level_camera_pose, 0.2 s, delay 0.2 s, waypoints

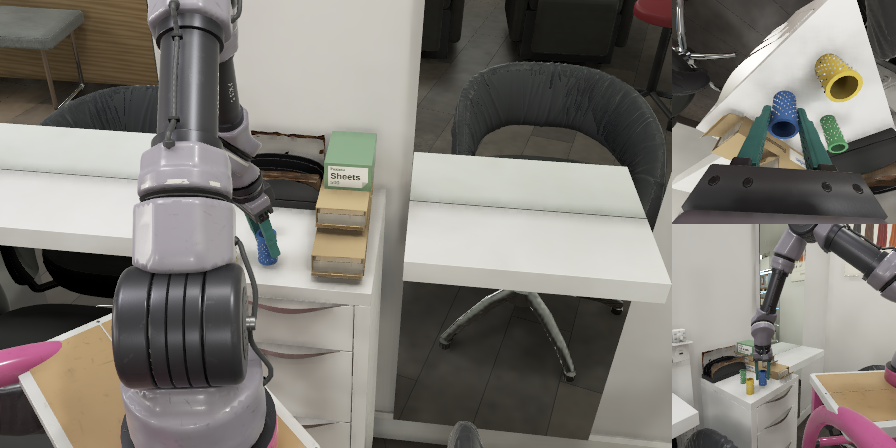R -125 832 1121, 21 97 16, -61 0 79, 37. Camera 875, 0 57 82, 100 -1 0
R469708530521597516439500579037

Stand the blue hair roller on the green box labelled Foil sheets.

R474690536520597515439500579027
